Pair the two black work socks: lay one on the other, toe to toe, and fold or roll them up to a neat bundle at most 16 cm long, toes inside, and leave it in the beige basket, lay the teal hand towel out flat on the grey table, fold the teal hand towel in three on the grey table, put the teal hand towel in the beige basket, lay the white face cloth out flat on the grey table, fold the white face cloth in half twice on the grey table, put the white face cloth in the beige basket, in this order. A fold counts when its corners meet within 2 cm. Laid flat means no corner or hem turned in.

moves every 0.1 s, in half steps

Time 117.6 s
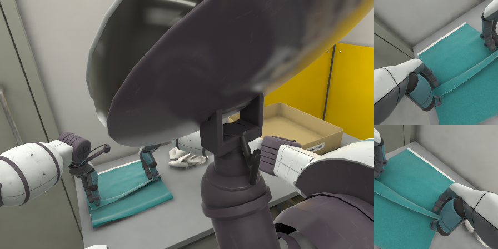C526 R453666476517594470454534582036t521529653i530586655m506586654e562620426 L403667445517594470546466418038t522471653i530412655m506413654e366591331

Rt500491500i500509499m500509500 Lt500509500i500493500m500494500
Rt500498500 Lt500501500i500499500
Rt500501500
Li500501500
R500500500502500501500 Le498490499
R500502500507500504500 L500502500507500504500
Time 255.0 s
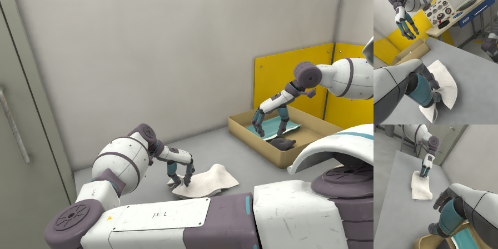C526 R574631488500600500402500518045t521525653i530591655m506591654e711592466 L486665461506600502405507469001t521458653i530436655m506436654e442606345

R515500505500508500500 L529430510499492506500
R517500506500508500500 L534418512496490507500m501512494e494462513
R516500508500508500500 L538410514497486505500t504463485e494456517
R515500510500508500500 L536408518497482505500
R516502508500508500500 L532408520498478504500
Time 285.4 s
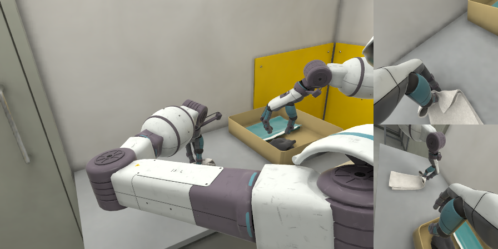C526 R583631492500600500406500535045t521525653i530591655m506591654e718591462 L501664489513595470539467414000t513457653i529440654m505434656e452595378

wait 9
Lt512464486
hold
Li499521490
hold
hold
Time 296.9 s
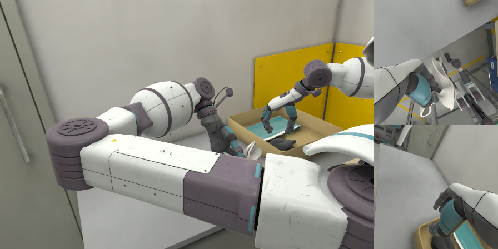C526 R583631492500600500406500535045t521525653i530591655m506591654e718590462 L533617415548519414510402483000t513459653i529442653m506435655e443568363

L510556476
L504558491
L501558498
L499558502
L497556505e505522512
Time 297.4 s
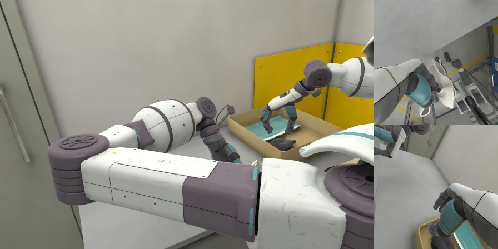C526 R583631492500600500406500535045t521525653i530591655m506591654e718591462 L534631412549517415508402485000t513458653i529442653m506435655e443576362

L496556509e506518514
L494554513
L493554514
L493550514
L494546513
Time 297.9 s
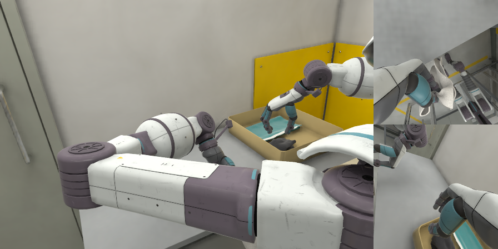C526 R583631492500600500406500535045t521525653i530591655m506591654e718591462 L533645415549517415508401485000t513458653i529442653m506435655e444582365

L496528507
hold
hold
hold
L500500500
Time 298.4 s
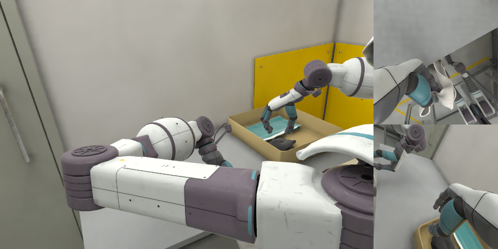C526 R583631492500600500406500535045t521525653i530591655m506591654e718591462 L533648416549518415508402485000t513458653i529442653m506435655e445584366

hold
hold
hold
hold
hold
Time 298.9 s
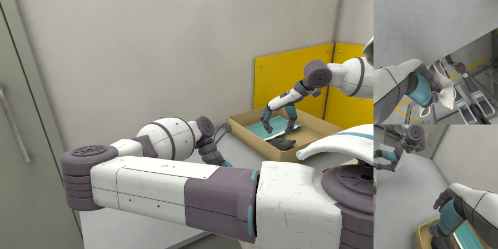C526 R583631492500600500406500535045t521525653i530591655m506591654e718591462 L533649416549518415509402484000t513458653i529442653m506435655e445584366

hold
hold
hold
hold
hold
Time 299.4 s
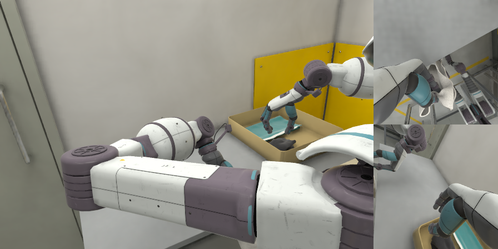C526 R583631492500600500406500535045t521525653i530591655m506591654e718591462 L533649416549518415509402485000t513458653i529442653m506435655e445584366

hold
L497508512498502499500
L491514522498506499500
L488518530500508500500
L487518531500506500500e513498529
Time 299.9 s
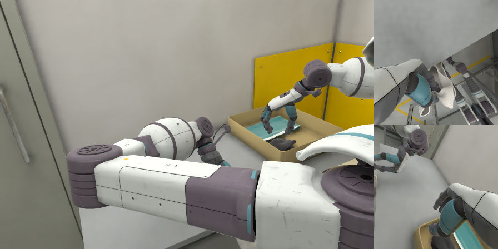C526 R583631492500600500406500535045t521525653i530591655m506591654e718591462 L531651420547517413508401485000t513458653i529442653m506435655e446585369

L488518530499506502500e515500529
L488518530499506502500e514506527
L488518530500506500500e515510528
L486516533500504500500
L484510537500504500500
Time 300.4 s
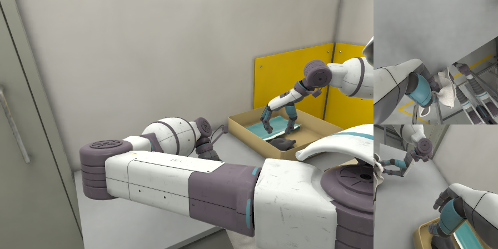C526 R583631492500600500406500535045t521525653i530591655m506591654e718590462 L527655428543517411507401485000t513458653i529442653m506435655e450586376

L483510539
L482508540
L481506540
L481504540
L482504542e517498528
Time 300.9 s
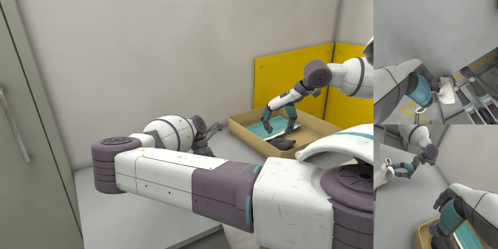C526 R583631492500600500406500535045t521525653i530591655m506591654e718591462 L523657437542517411507401485000t513458653i529442653m506435655e454588383

L482506542e519496529
L482506542
L481506540
L483506534
L489502522
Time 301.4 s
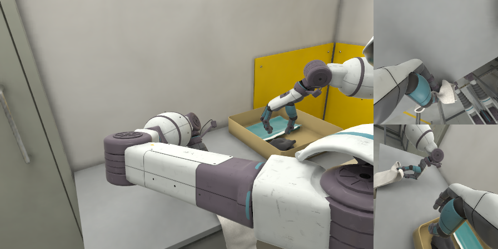C526 R583631492500600500406500535045t521525653i530591655m506591654e718591462 L518659448542517411507401485000t512458653i529442653m506435655e459589390

hold
hold
hold
hold
L499500502
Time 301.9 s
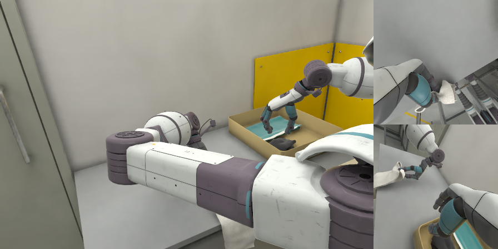C526 R583631492500600500406500535045t521525653i530591655m506591654e718591462 L518659449542517411507402484000t512458653i529442653m506435655e459589390

hold
hold
hold
hold
hold
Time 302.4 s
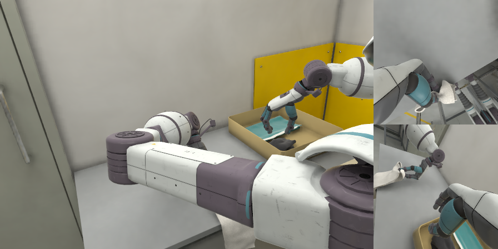C526 R583631492500600500406500535045t521525653i530591655m506591654e718591462 L517659449542517411508402484000t512458653i529442653m506435655e459589391

hold
hold
hold
hold
hold
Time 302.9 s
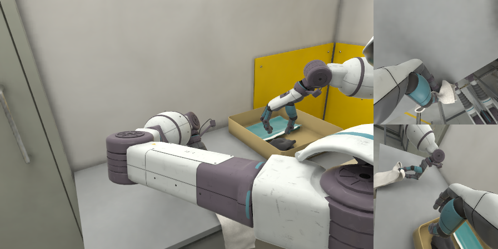C526 R583631492500600500406500535045t521525653i530591655m506591654e718591462 L517659449542517411508401484000t512458653i529442653m506435655e459589391

hold
hold
hold
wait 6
L510492480500504500500
L519484460500508500500
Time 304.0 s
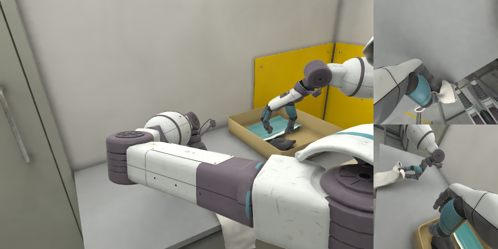C526 R583631492500600500406500535045t521525653i530591655m506591654e718591462 L518659449541517411507401485000t512458653i529441653m505434656e459589390

L527478444500510500500e479482474
L530476439500510500500e479480474
L533474438500512500500e480482472
L533474438500512500500e483486476
L533476438500514500500e486486480
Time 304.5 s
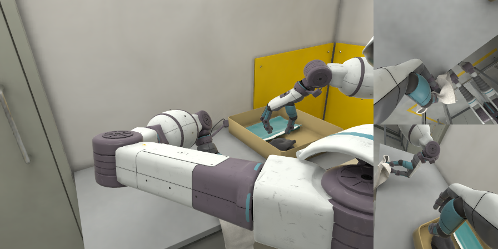C526 R583631492500600500406500535045t521525653i530591655m506591654e718591462 L525652433532518407506402483000t512458653i529441653m505434656e454584383

L533478438500518500500e488486483
L533478442502524501500e497486496
L533480442504530502500e501484503
L534482443506532501500e504486506
L534482445506532501500e505470512
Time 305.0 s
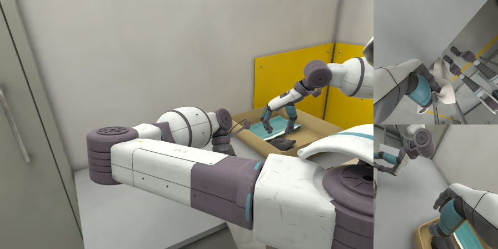C526 R583631492500600500406500535045t521525653i530591655m506591654e718591462 L532648419514520403503402480000t512458653i529441653m505434656e453581382

L527484453504530500500e511456519
L523488462504524500500e510460516
L512492479
L504500491500504500500
hold
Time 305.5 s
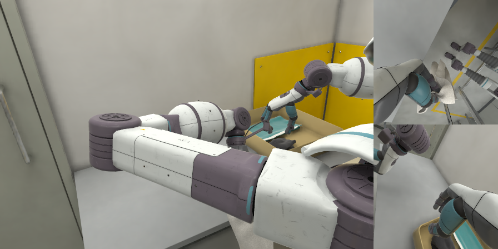C526 R583631492500600500406500535045t521525653i530591655m506591654e718590462 L536645409495524403499403476000t512458653i529441654m505434656e454574384

L499500502
hold
hold
hold
hold
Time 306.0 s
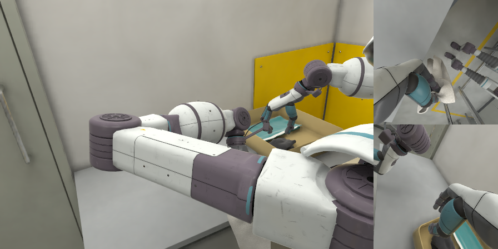C526 R583631492500600500406500535045t521525653i530591655m506591654e718590462 L536645410495524403499403476000t512458653i529441654m505434656e454574384

L500500500
hold
hold
hold
hold
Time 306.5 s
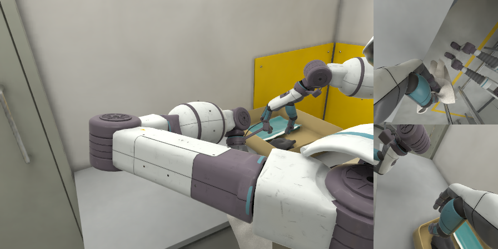C526 R583631492500600500406500535045t521525653i530591655m506591654e718590462 L536645410495524403499403476000t512458653i529441653m505434656e454574384

hold
hold
hold
hold
hold
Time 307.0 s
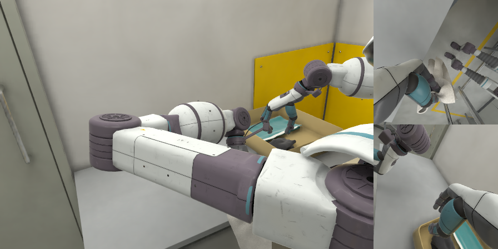C526 R583631492500600500406500535045t521525653i530591655m506591654e718590462 L536645410495524403499403476000t512458653i529441653m505434656e454574384

hold
hold
hold
hold
hold
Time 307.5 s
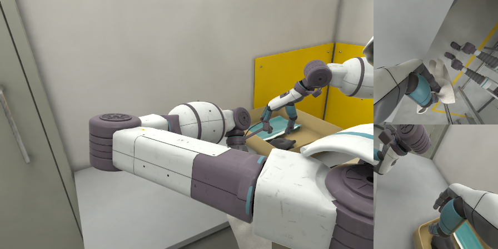C526 R583631492500600500406500535045t521525653i530591655m506591654e718590462 L536645410495524403499403476000t512458653i529441653m505434656e454574384

hold
hold
hold
hold
hold
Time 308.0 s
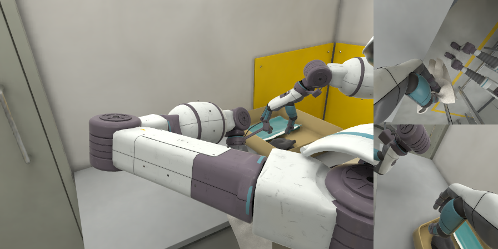C526 R583631492500600500406500535045t521525653i530591655m506591654e718590462 L536645410495524403499403476000t512458653i529441654m505434656e454574384

hold
hold
hold
hold
hold
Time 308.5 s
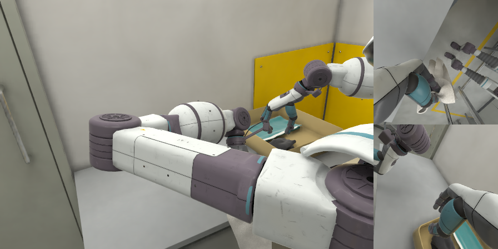C526 R583631492500600500406500535045t521525653i530591655m506591654e718590462 L536645410495524403499403476000t512458653i529441653m505434656e454574384

hold
hold
hold
L500498500509496500500
L499498502516494499500
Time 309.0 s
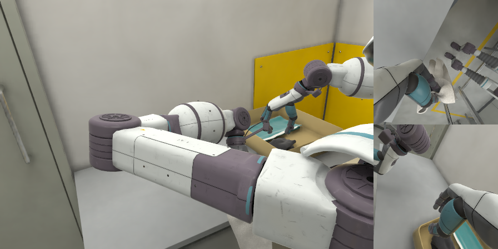C526 R583631492500600500406500535045t521525653i530591655m506591654e718590462 L536645410496526403499403474000t512458653i529441654m505434656e454574384

L497498501527490500500
L496498498531486500500
L495498497535484501500m501516492
L495500497535482501500
L496500500537482502500i499521490m502516492e471482437
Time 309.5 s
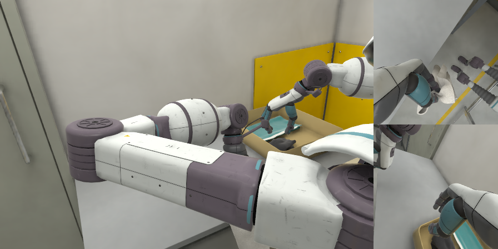C526 R583631492500600500406500535045t521525653i530591655m506591654e718590461 L536646410506550414504413450000t512458653i529441654m502434656e447571371

L496498500536484504500
L496498498535484506500m505516492
L497500496535484506500
L497502496537484507500
L497502496536484509500
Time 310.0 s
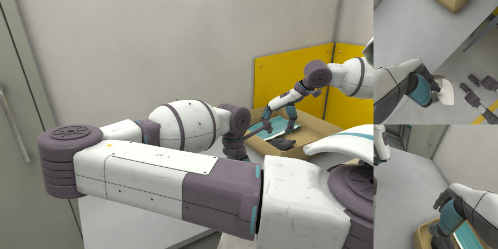C526 R583631492500600500406500535045t521525653i530591655m506591654e718591462 L536646411513572432514431429000t512456652i529440654m505433657e441568357

L497502496533484510500t513463486
L499502497533484510500
L499502497530486508500e494500471
L499500497522490506500
L501500498512494503500m501519490
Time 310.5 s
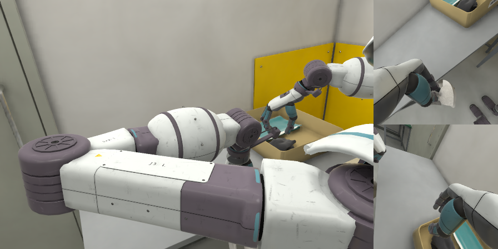C526 R583631492500600500406500535045t521525653i530591655m506591654e718590462 L535647411515590458529456415000t512455652i529440654m506432658e439568348

hold
hold
hold
hold
L500500500502500501500
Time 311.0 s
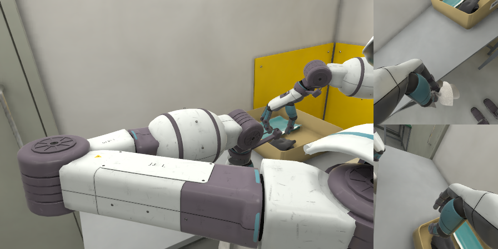C526 R583631492500600500406500535045t521525653i530591655m506591654e718591462 L535648411515590460530457415000t511456652i529440654m501433657e439568348

hold
hold
hold
hold
hold
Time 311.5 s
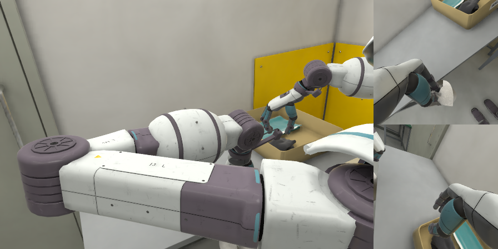C526 R583631492500600500406500535045t521525653i530591655m506591654e718591462 L535648411514591460530458415000t511456652i529440654m502433657e438569348

hold
hold
hold
hold
hold
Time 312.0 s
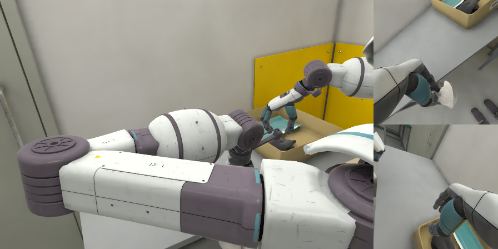C526 R583631492500600500406500535045t521525653i530591655m506591654e718591462 L535648411514591460530458415000t511456652i529440654m502433657e438569348

hold
hold
hold
hold
hold
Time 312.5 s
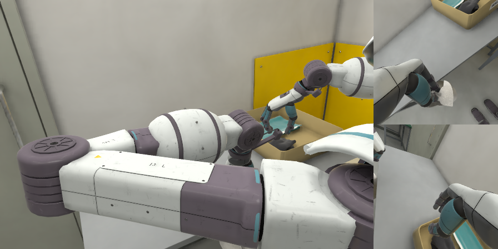C526 R583631492500600500406500535045t521525653i530591655m506591654e718591462 L535648411514591460530458415000t511456652i529440654m502433657e438569348

hold
hold
hold
hold
hold
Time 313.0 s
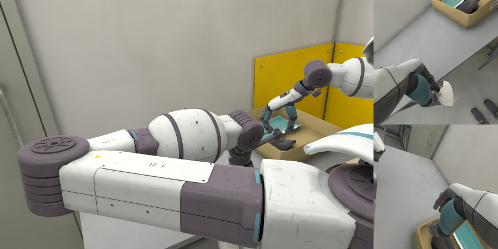C526 R583631492500600500406500535045t521525653i530591655m506591654e718591462 L535648411514591460530458415000t511456652i529440654m502433657e438569348

hold
hold
hold
hold
hold
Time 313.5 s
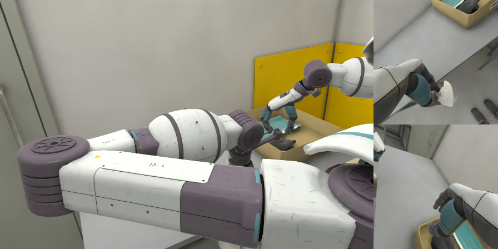C526 R583631492500600500406500535045t521525653i530591655m506591654e718591462 L535648411514591460530458415000t511456652i529440654m502433657e438569348

hold
hold
hold
hold
hold
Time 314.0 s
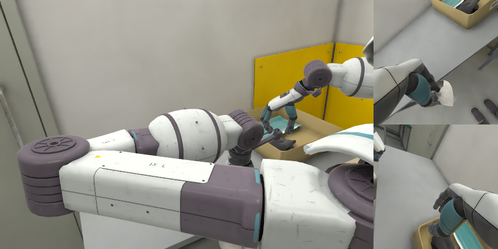C526 R583631492500600500406500535045t521525653i530591655m506591654e718591462 L535648411514591460530458415000t511456652i529440654m502433657e438569348

hold
hold
hold
hold
hold
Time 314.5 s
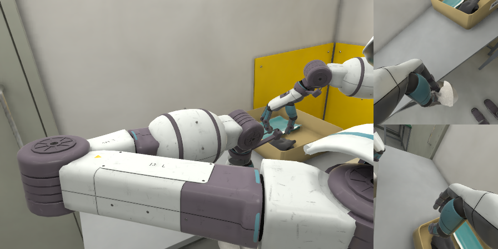C526 R583631492500600500406500535045t521525653i530591655m506591654e718591462 L535648411514591460530458415000t511456652i529440654m502433657e438569348

hold
hold
hold
hold
hold
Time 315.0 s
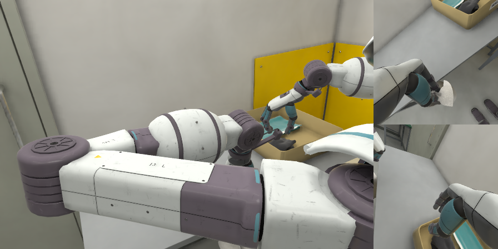C526 R583631492500600500406500535045t521525653i530591655m506591654e718591462 L535648411514591460530458415000t511456652i529440654m502433657e438569348

hold
hold
hold
hold
hold
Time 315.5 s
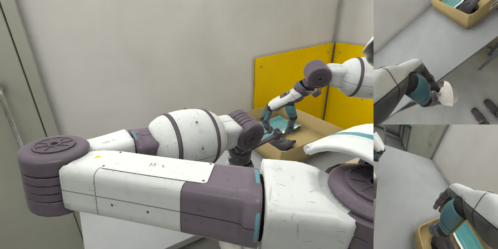C526 R583631492500600500406500535045t521525653i530591655m506591654e718591462 L535648411514591460530458415000t511456652i529440654m502433657e438569348

hold
hold
hold
hold
hold
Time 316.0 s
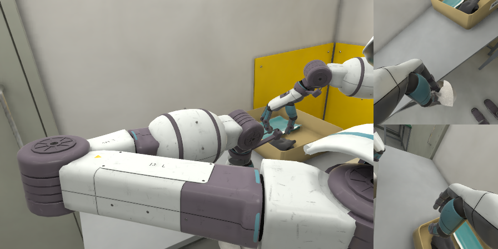C526 R583631492500600500406500535045t521525653i530591655m506591654e718591462 L535648411514591460530458415000t511456652i529440654m502433657e438569348

hold
hold
hold
hold
hold
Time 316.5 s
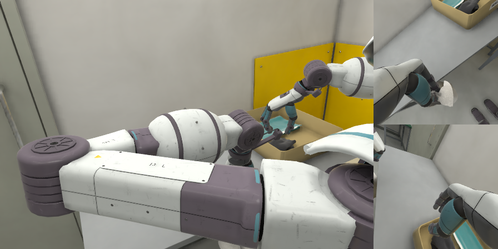C526 R583631492500600500406500535045t521525653i530591655m506591654e718591462 L535648411514591460530458415000t511456652i529440654m502433657e438569348

hold
hold
hold
hold
hold
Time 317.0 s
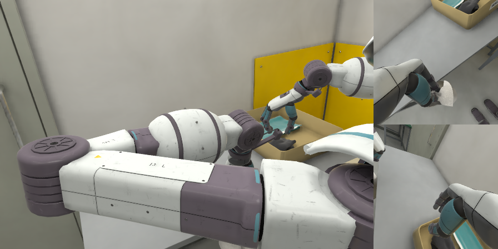C526 R583631492500600500406500535045t521525653i530591655m506591654e718591462 L535648411514591460530458415000t511456652i529440654m502433657e438569348

hold
hold
L498480495496498498500
L499458488492500498500
L498440486490500497500e499466488
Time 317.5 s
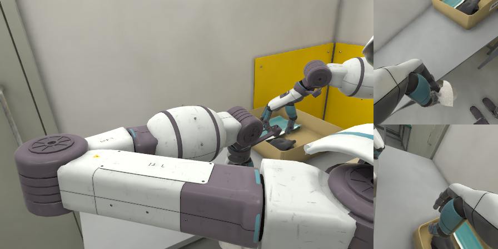C526 R583631492500600500406500535045t521525653i530591655m506591654e718591462 L535645411515590459531456415000t511456652i529440654m502433657e438567347

Re500502500 L501434485490500497500e502462487
Re500500500 L498428486490500497500e501462485
L497424488490502497500e502462487
L495418491493504496500e504464487
L495412493496506498500e505460485
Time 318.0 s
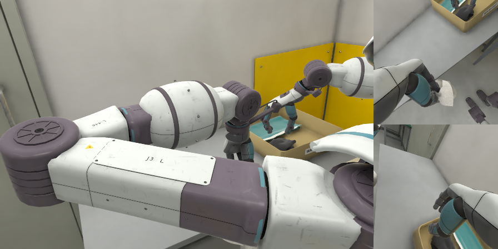C526 R583631492500600500406500535045t521525653i530591655m506591654e718590462 L535625407517586452528449419000t511456653i529440654m502433657e439558343

L491406496498508499500e506458483
L489398499502510501500e505456480
L488396501502510501500e506458483
L490398502502510501500e508460488
L489398504502510501500e507464490
